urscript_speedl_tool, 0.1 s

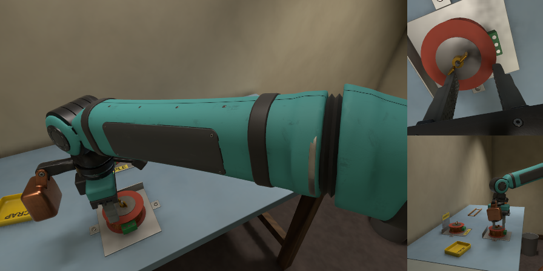R -205 437 325, 0 100 0, 37 0 -93, 44. Camera 506, 0 58 81, 100 0 0

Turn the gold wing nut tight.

speedl(in_tool([0.048, -0.028, 0.011, 0.00, 0.00, 0.00]), a=5)
rq_move(153)
